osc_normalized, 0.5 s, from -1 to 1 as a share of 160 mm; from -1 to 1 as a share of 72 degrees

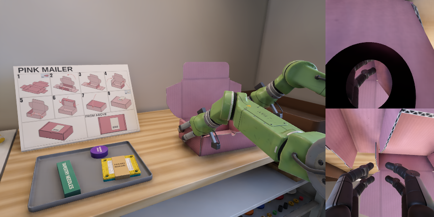R 561 -110 103, 71 3 -71, -4 100 1, 25, tips 18 -21 147, 18 21 146, -18 21 147, -18 -21 146. L 595 126 37, 77 1 -64, -2 100 0, 21, tips 18 20 146, 18 -17 144, -18 -16 145, -18 18 145. Base. Camera 15 547 353, 84 -45 -29, -46 -89 3

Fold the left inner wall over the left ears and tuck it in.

[0.000, 0.000, 0.000, 0.000, 0.000, 0.000, 0.60, 0.000, 0.000, 0.000, 0.000, 0.000, 0.000, 0.000, 0.000, 0.000, 0.000, 0.000, 0.000, -0.001, 0.005, 0.069, 0.000, 0.000, 0.000, 0.73, 0.000, 0.000, 0.000, 0.000, 0.007, 0.004, 0.000, 0.000, 0.000, 0.000, 0.000, 0.000, 0.000, 0.000, 0.000]
